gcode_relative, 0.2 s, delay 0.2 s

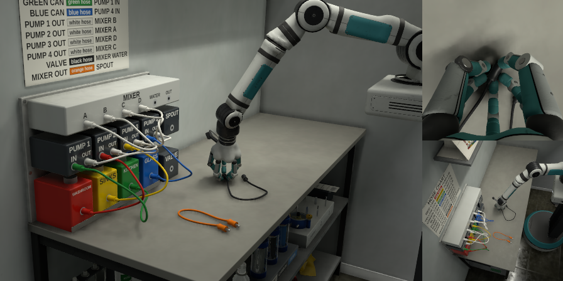R 622 194 17, 17 -27 -95, -97 -24 -10, 22, tips 0 -19 146, 26 -8 147, 11 16 146, -9 16 145, -17 -7 145. Base. Camera -110 1666 641, 45 -84 -29, -88 -48 3

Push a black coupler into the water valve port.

G91 G1 X0.0 Y0.0 Z0.0 A-0.8 B-0.5 C0.2 S0.0
M100 (thumb) 0.0 -1.2 0.6
M100 (middle) 0.9 0.7 1.4
M100 (ring) -0.7 0.6 1.1
M100 (little) -0.9 -0.7 1.3
